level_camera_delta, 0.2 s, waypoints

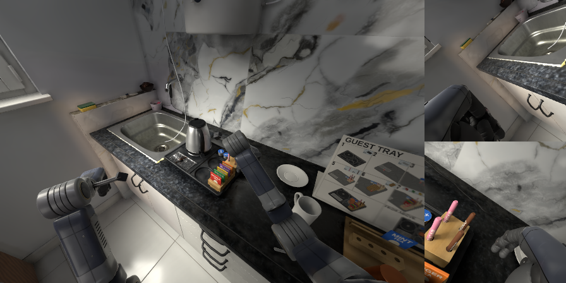R 145 487 474, 2 100 7, 67 -6 74, 74, tips 15 2 125, 24 91 126, 7 92 125, -10 41 66, -21 39 59. L -382 467 333, -12 97 22, 48 25 -84, 0, tips 21 -44 80, 17 -48 125, 6 -44 74, -10 -40 66, -22 -39 60. Base. Camera 1473, 0 61 80, 100 0 0

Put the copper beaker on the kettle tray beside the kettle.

R543501469507492498502t500499500i500501500m500501500r500500500l500500500 L500500500t501500500i500500500m500500500r500500500l500500500 B500500500
